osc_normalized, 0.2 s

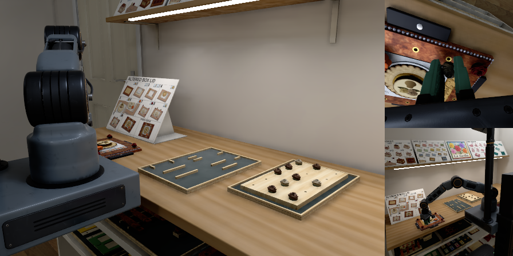R 315 526 849, 0 0 -100, -49 87 0, 17. Base. Camera -180 -663 1165, 66 71 -22, 73 -68 -1

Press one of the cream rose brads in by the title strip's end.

[0.000, 0.000, 0.000, 0.000, 0.000, 0.000, 0.71, 0.000, 0.000, 0.000]
